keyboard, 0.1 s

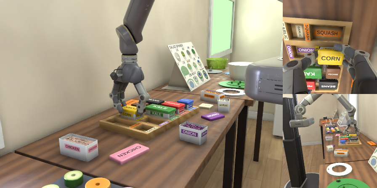R -50 295 996, -2 100 1, -79 -2 61, 81, tips 0 -49 175, 30 20 174, 0 56 178, -30 55 178. Base. Camera 1220, 0 24 97, 100 2 0

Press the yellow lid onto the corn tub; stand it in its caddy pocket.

> s1 z5 thumb 0 -2 0 index 0 2 0 middle 0 2 0 ring 0 1 0
